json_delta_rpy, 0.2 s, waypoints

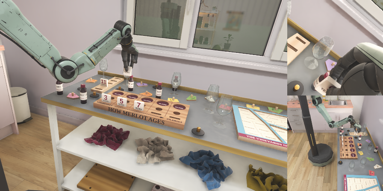R 572 -443 169, 4 -1 -100, 94 -34 4, 6, tips 20 42 148, 30 68 149, 8 67 150, -13 51 68. Base. Camera -503 -514 436, 92 -3 -38, 0 -100 8

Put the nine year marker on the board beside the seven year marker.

{"arm": {"position": {"x": -45.3, "y": -25.7, "z": -9.4}, "rotation": {"roll": 0.4, "pitch": 0.3, "yaw": 0.0}, "grip": 0.00, "thumb": {"thumb_x": 1.9, "thumb_y": 21.5, "thumb_z": -7.9}, "index": {"index_x": -1.8, "index_y": -10.0, "index_z": -3.7}, "middle": {"middle_x": -0.5, "middle_y": -10.5, "middle_z": -5.0}, "ring": {"ring_x": 0.0, "ring_y": 0.0, "ring_z": -0.1}}}
